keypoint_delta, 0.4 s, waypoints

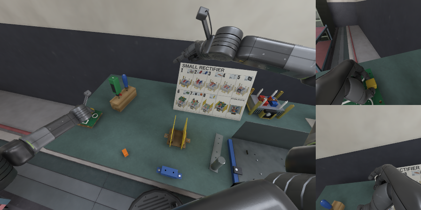R 98 249 524, -67 64 38, 49 0 87, 47, tips 15 4 125, 15 89 125, 6 44 74, -10 40 66, -21 39 60. L -418 589 501, 14 82 56, 97 0 -25, 6, tips 16 -33 124, 16 -64 125, 6 -44 70, -10 -40 62, -21 -39 56. Base. Head -16 47. Camera 632, 0 73 68, 100 0 0

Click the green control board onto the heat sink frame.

R500500500502500504498500496t500500500i500500500m500500500r500500499l500500500 L488417487482500506493500499t502481494i502518494m500500496r500499497l500500498 B500500500 E500500
